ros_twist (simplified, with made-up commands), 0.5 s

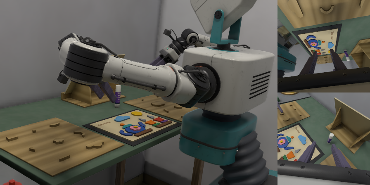R 480 -153 167, 51 50 -71, 70 -71 0, 60. L 403 172 141, 0 -69 -73, 100 0 0, 50. Camera -374 1050 469, 57 -78 -25, -79 -60 9

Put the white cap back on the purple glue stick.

right_twist: {linear: {x: -0.002, y: 0.000, z: 0.000}, angular: {x: 0.00, y: 0.00, z: 0.00}}
right_gripper: {position: 0.060}
left_twist: {linear: {x: 0.000, y: 0.000, z: 0.000}, angular: {x: 0.00, y: 0.00, z: 0.00}}
left_gripper: {position: 0.050}
